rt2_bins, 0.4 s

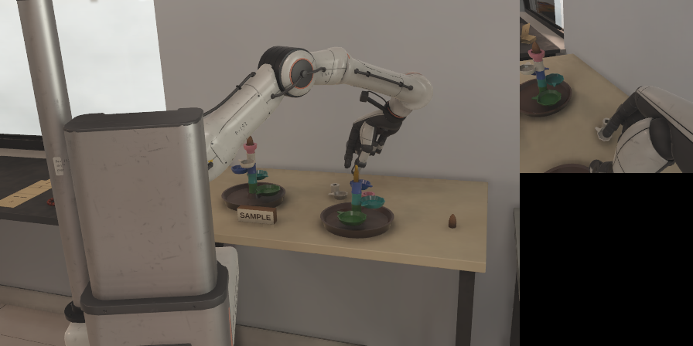R 574 -430 137, -7 38 -92, 99 16 0, 26, tips 21 34 176, 22 100 178, 9 62 102, -14 57 91, -30 54 82. Camera -998 -198 668, 95 2 -32, 0 -100 -6

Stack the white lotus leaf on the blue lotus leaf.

0 173 141 108 126 129 72 206 128 128 128 128 128 128 128 128 129 128 128 130 128 129 130
